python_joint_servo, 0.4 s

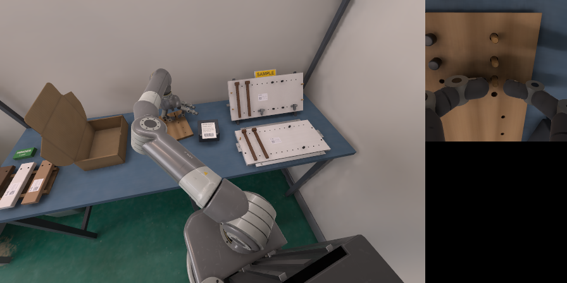R joints -35 77 -73 60 34 96 43, 769 53 32, 0 -12 -99, -3 -99 12, 17, tips 0 -21 157, 30 125 157, 0 19 160, -30 125 157. Torso joints 734. Base. Head -23 53. Camera 9 128 746, 56 -24 -79, -39 -92 0
arm.servo_j([-0.619, 1.339, -1.266, 1.043, 0.598, 1.672, 0.744])
arm.gripper.move(0.017)
arm.move_thumb(0.000, -0.021, 0.157)
arm.move_index(0.030, 0.125, 0.157)
arm.move_middle(0.000, 0.019, 0.160)
arm.move_ring(-0.030, 0.125, 0.157)
torso.move(0.734)
base.move(0.000, 0.000, 0.000)
head.move(-0.398, 0.919)

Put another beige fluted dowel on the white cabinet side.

arm.servo_j([-0.621, 1.347, -1.262, 1.048, 0.609, 1.658, 0.749])
arm.gripper.move(0.016)
arm.move_thumb(0.000, -0.020, 0.158)
head.move(-0.396, 0.919)
